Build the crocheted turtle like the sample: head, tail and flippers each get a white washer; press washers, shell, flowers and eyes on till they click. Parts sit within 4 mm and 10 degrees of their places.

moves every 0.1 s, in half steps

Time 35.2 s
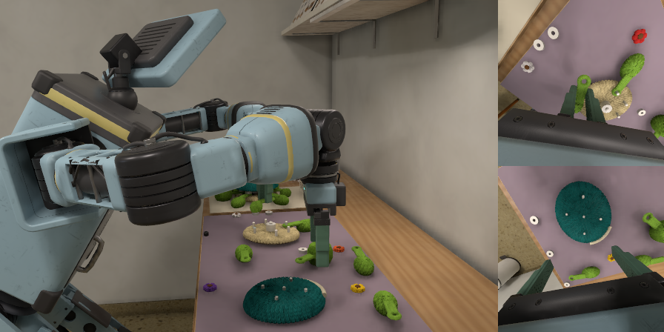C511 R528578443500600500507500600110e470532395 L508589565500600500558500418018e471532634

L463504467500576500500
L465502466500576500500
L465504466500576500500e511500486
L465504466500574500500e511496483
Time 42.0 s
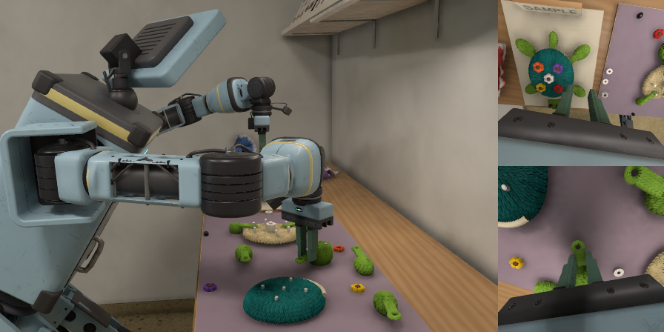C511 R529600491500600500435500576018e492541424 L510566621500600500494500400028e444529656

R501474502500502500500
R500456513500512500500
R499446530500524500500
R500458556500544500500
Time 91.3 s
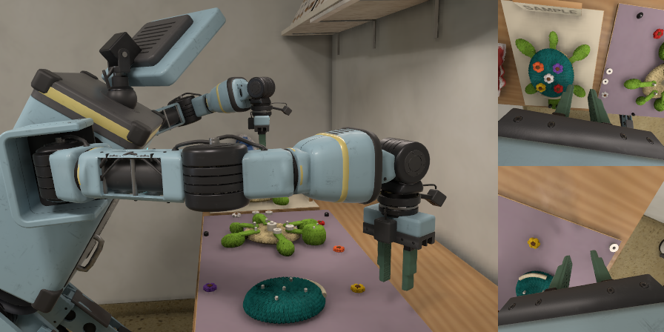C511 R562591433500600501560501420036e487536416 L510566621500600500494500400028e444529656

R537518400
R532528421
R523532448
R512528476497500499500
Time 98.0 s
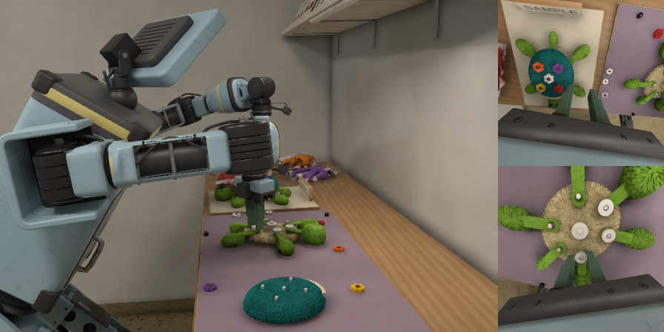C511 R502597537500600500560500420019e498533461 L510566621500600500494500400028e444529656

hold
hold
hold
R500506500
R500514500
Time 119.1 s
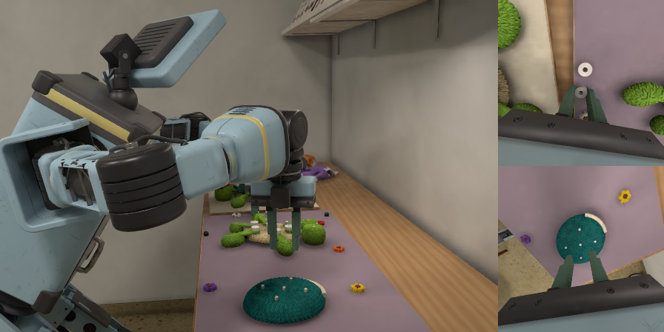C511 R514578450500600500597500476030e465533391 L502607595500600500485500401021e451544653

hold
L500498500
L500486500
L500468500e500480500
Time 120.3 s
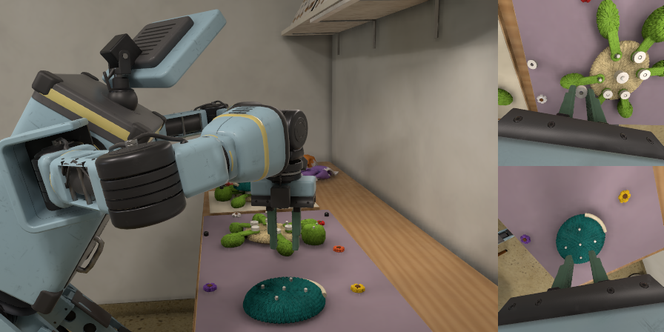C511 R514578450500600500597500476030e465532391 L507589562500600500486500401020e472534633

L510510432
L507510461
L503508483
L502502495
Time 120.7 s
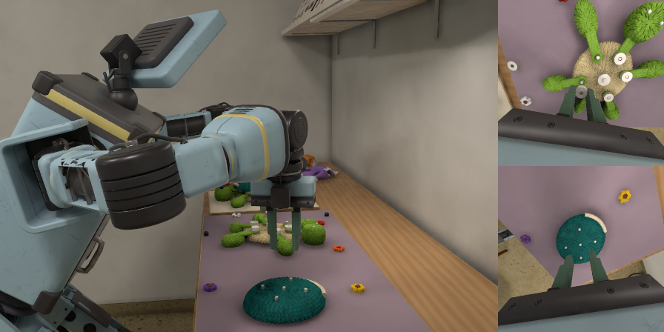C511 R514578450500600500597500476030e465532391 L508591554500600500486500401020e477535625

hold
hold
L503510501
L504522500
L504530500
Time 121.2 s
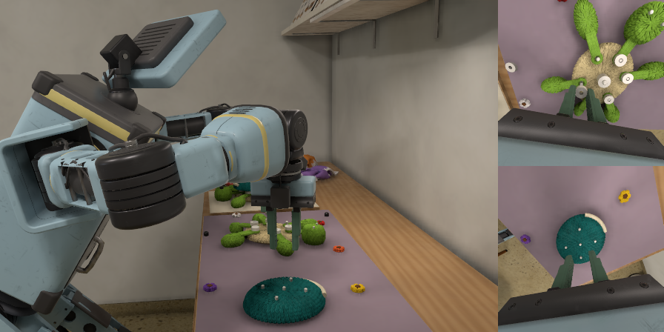C511 R514578450500600500597500476030e465532391 L509593554500600500486500401020e478537625

L504532498
L502526499
L500518500
L500516500
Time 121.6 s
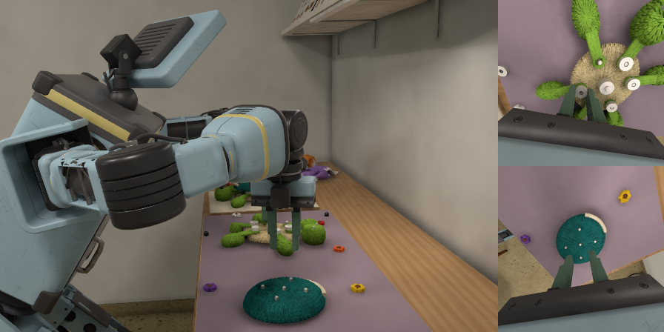C511 R514578450500600500597500476030e465532391 L509598554500600500486500401020e478540625

L500514500
L500508500
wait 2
L500506500500500500510
L500506500500500500506
hold
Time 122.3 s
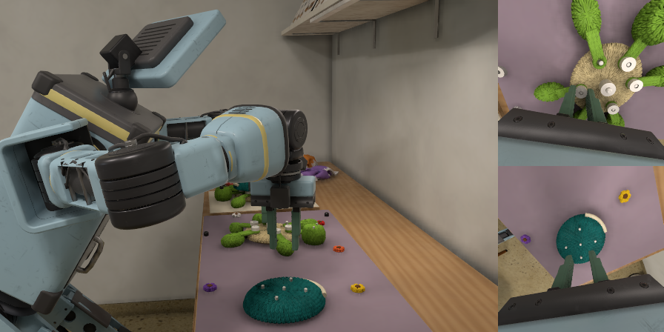C511 R514578450500600500597500476030e465532391 L509599554500600500486500401020e478540625

hold
hold
hold
hold
hold
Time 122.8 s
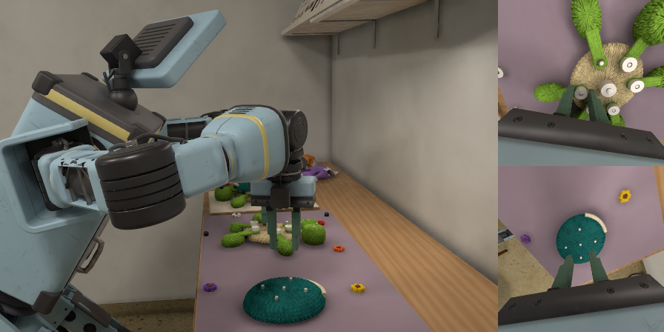C511 R514578450500600500597500476030e465532391 L509600554500600500486500401026e478541625

L502494499
L502482499e501486497
L500478500500500500486e501482497
hold
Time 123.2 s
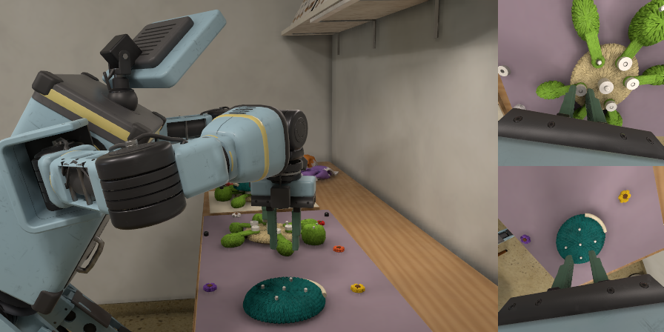C511 R514578450500600500597500476030e465532391 L509597554500600500486500401013e478538625

hold
L500498500
L500504500
L500512500
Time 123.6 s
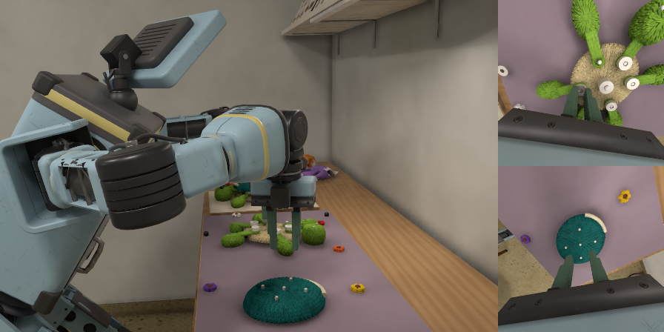C511 R514578450500600500597500476030e465532391 L509598554500600500486500401012e478538625

L500520500
L500526500
L501528502
L500528500
hold
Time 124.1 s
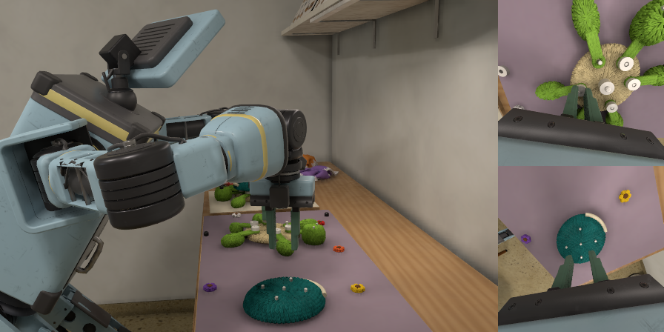C511 R513578450500600500597500476030e465532391 L509598554501600500486500401012e478539625

hold
L500510500
L500494500
L500492500
L500492500500500500520
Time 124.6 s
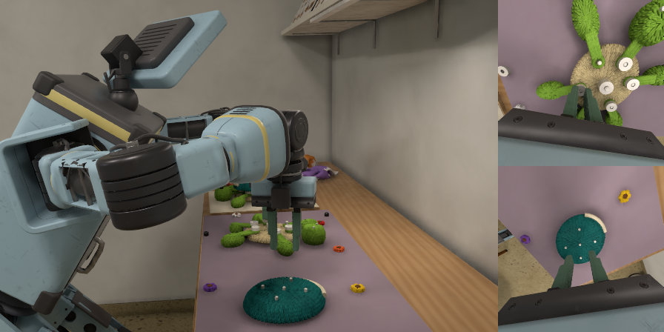C511 R514578450500600500597500476030e465532391 L509597554500600500486500401012e478539624

hold
L500500500
hold
hold
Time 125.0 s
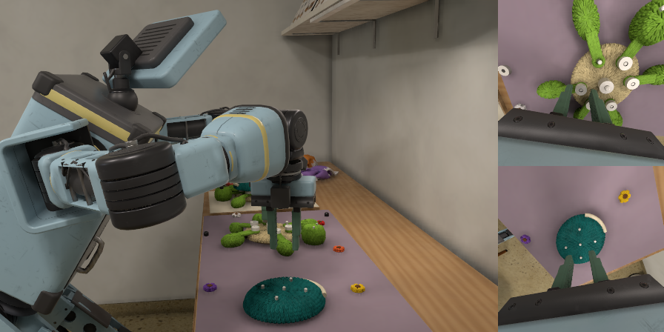C511 R514578450500600500597500476030e465532391 L509597554500600500486500401032e478539625

L500504500
L500508500
L500512500
L500510500
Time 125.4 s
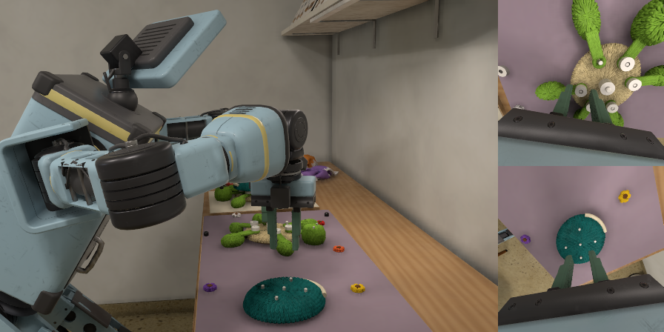C511 R514578450500600500597500476030e465532391 L509599554500600500486500401032e478540625

L500506500
hold
hold
L500500500500500500468
hold
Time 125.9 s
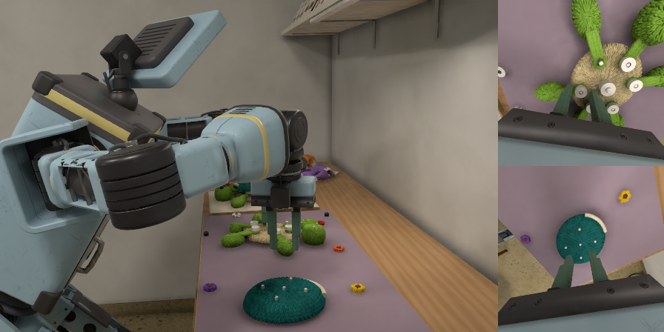C511 R514578450500600500597500476030e465532391 L509599554500600500486500401030e478540625

hold
hold
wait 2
L500496500
L500492500
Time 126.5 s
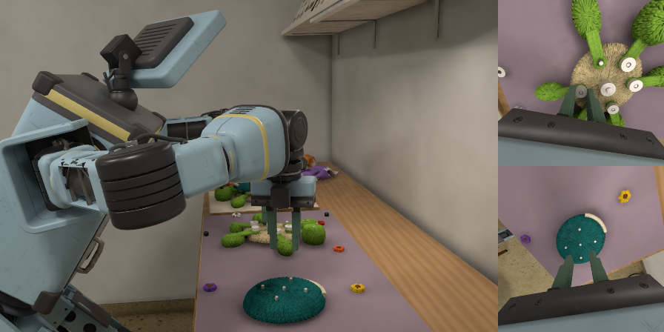C511 R514578450500600500597500476030e465532391 L509599554500600500485500401020e478540625

hold
hold
hold
L501500497
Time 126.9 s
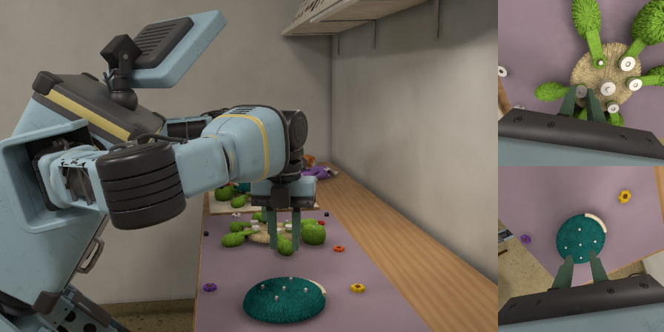C511 R514578450500600500597500476030e465532391 L509598554500600501485501401020e478540624

L501504497
L500504500
L500502500500500500510
hold
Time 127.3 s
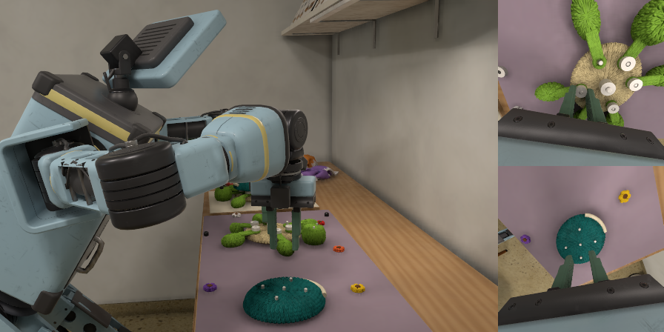C511 R514578450500600500597500476030e465532391 L509599554500600500485500401022e478540624

hold
hold
L499498503
L498486501
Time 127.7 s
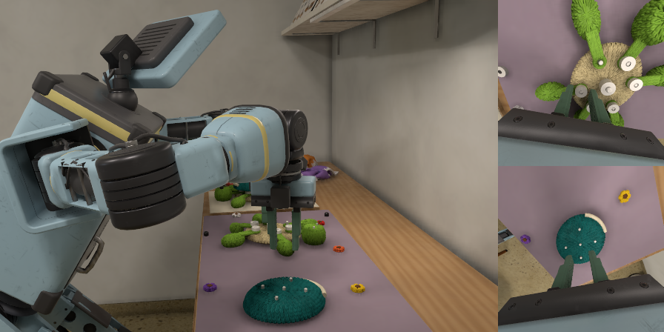C511 R514578450500600500597500476030e465532391 L509599554500600501485501401030e478540624

L500474504500496500500e498480501
L504472529500478500500
L504478561500456500503
L505486585500438500500
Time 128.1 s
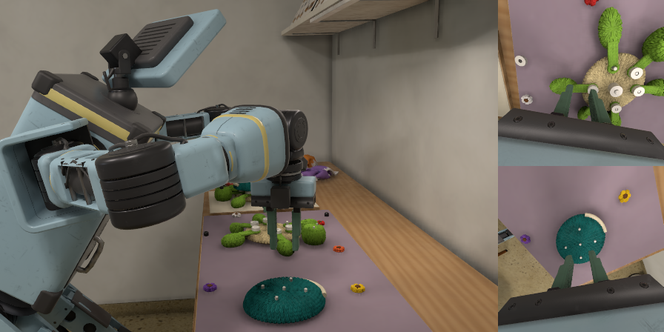C511 R514578450500600500597500476030e465532391 L510593563500600500508500400033e475537629

L508494599500428500504
L508502604500424500500e447498563
L507506602500426500500e448500556
L508514595500432500500e452506547
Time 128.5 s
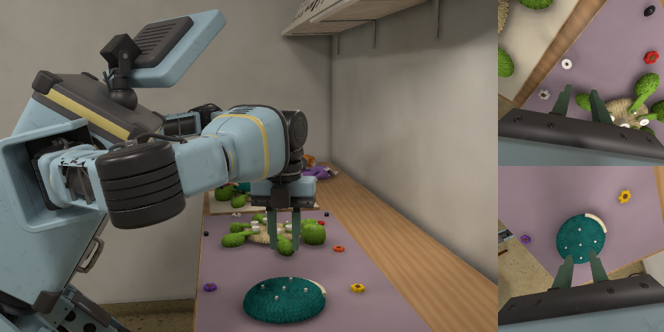C511 R514578450500600500597500476030e465532391 L512594585500600500560500420034e464537643

L508522581500440500500e460508536
L505528554500460500500
L502528526500482500500
L500516509500494500500
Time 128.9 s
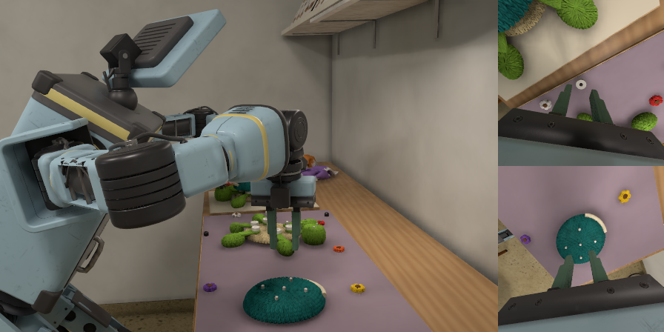C511 R514578450500600500597500476030e465532391 L513599595500600499578500438034e457539649

L501504502
hold
hold
L501508497
L501518497
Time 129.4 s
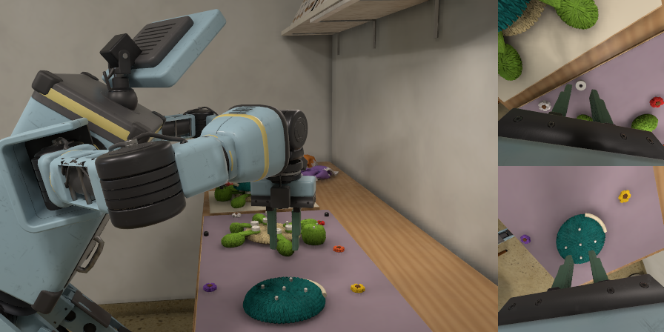C511 R514578450500600500597500476030e465532391 L513600595500600499578500438034e457540649

L499530498
L499534498
L500528500
L500518500502500499466
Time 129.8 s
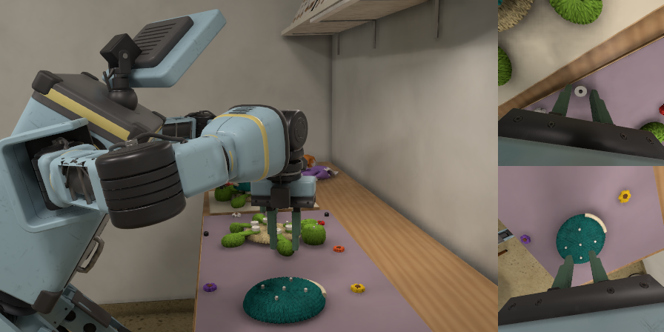C511 R514578450500600500597500476030e465532391 L513607594500600500578500438034e458542648

hold
L500502500500500500500
hold
hold
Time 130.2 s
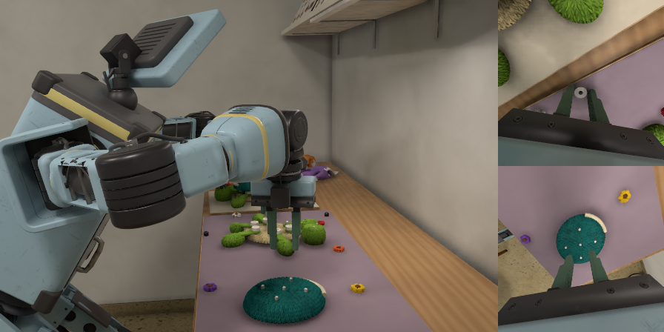C511 R514578450500600500597500476030e465532391 L513607594500600500578500438020e458543648

hold
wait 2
L500498500
L500486500
L500472500
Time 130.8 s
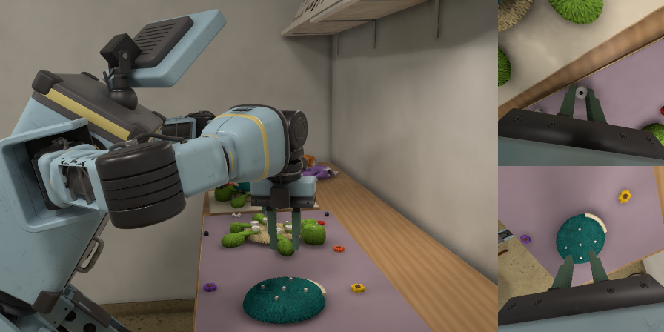C511 R514578450500600500597500476030e465532391 L513606594500600500578500438020e458543648

L501448497
L503428487500496500500
L509432451501484502500e531468473
L516450413501474502500e553470450
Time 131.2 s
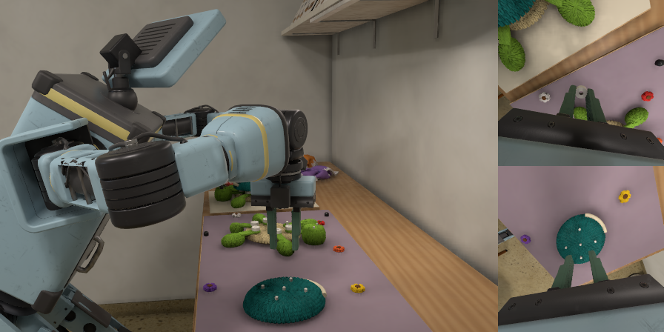C511 R514578450500600500597500476030e465532391 L513593590500600500581500442020e460537646

L521472392501468502500e565480433
L524488384500466500500e565486424
L524500384500464500500
L523502387500464500500
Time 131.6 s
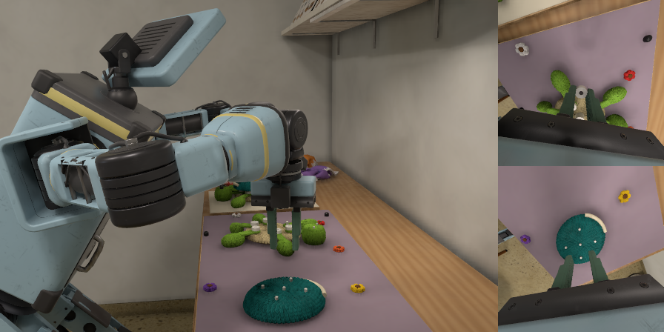C511 R514578450500600500597500476030e465532391 L518589566500600501593501464020e475534629

L520504398499468498500
L516506413499474498500
L512510440499482498500e522500451
L508512467500490500500e510496472
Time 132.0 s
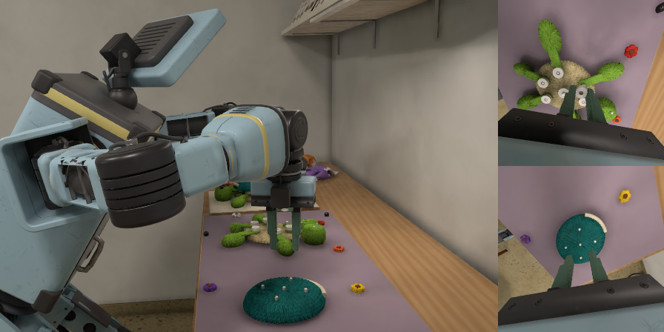C511 R514578450500600500597500476030e465532391 L522591547500600500599500483020e483535614

L503508487e506500486
hold
hold
hold
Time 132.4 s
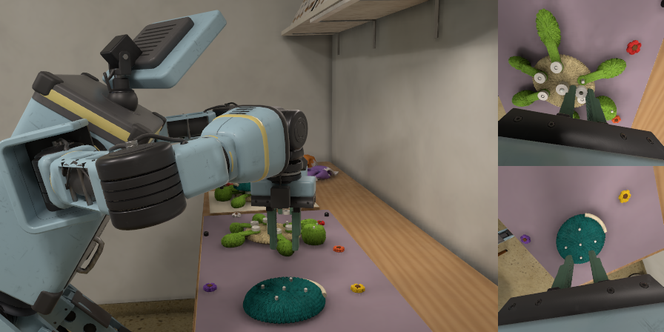C511 R514578450500600500597500476030e465532391 L522592546500600500599500485020e484535612

L500500500
hold
L502504504
L504512507
L505520511
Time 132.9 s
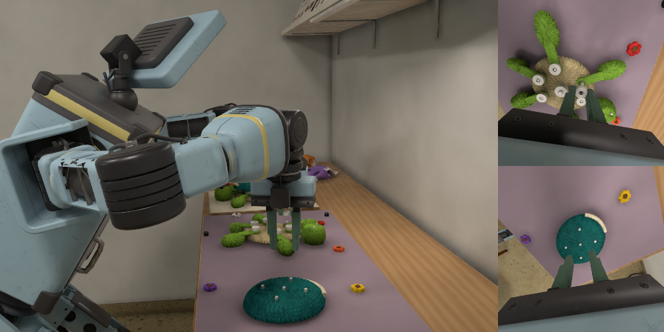C511 R514578450500600500597500476030e465532391 L523594546500600500599500485020e483535613

L504526507
L502526504
L499520503
L500514500
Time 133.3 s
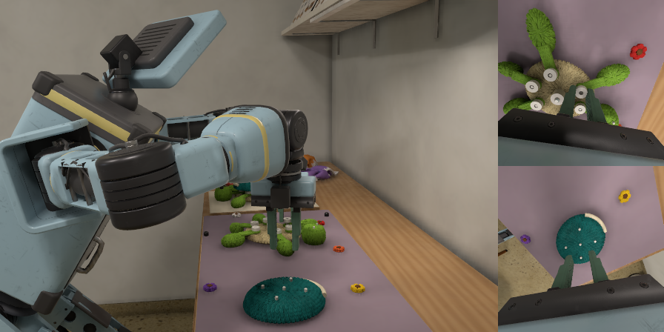C511 R514578450500600500597500476030e465532391 L523598547500600500599500485020e483538613

L500514500
L500512500
hold
hold
L500504500500500500510
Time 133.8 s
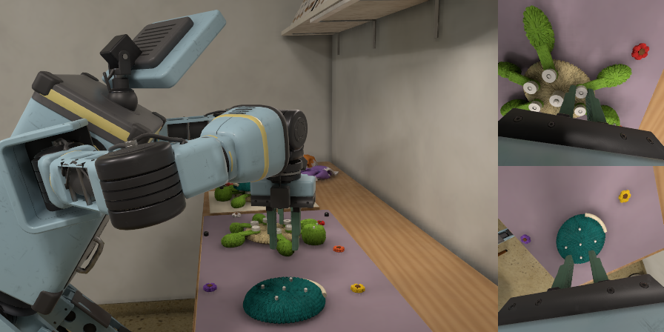C511 R514578450500600500597500476030e465532391 L523600547500600500599500485020e483539613

L500504500500500500505
hold
hold
L500494500
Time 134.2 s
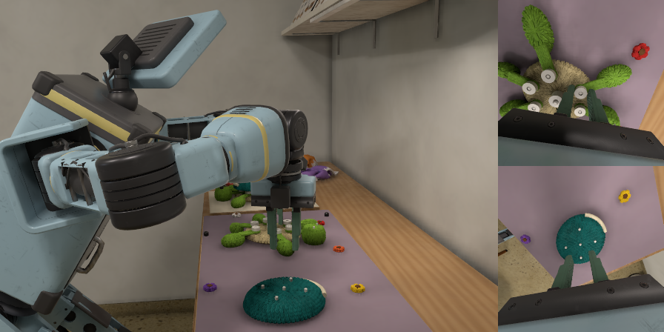C511 R514578450500600500597500476030e465532391 L523600547500600500599500485025e483539613

L500484500
L500480500500500500487
L500488500
hold
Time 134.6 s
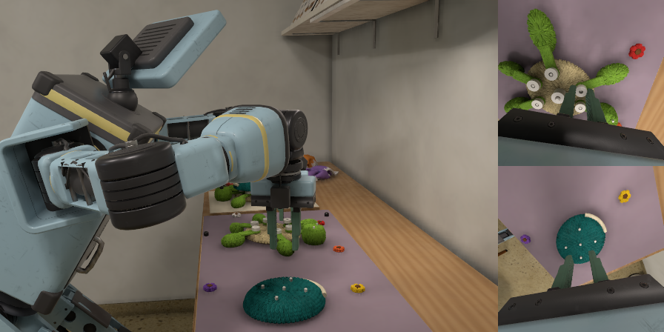C511 R514578450500600500597500476030e465532391 L523597547500600500599500485020e483538613

hold
L500504500
L500514500
L500520500
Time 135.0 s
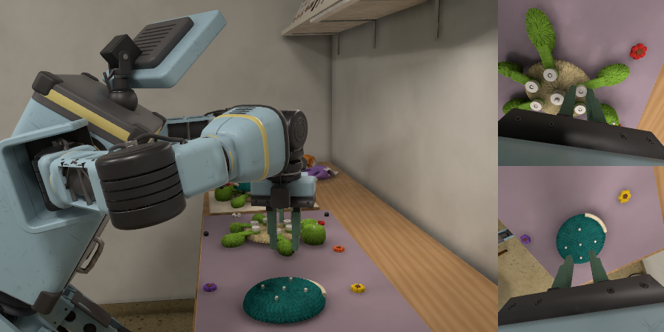C511 R514578450500600500597500476030e465532391 L523598547500600500599500485020e483539613

L500522500
L500526500
L500524500
hold
hold
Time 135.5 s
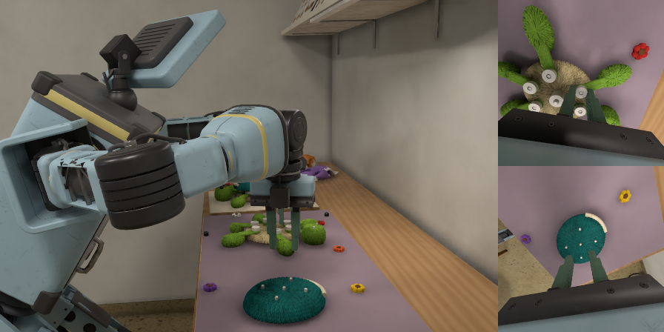C511 R513578450500600500597500476030e465532391 L523600547500600500599500485020e483540613

L501498502
L501486502e497486504
L500482500
L499488498498500501512
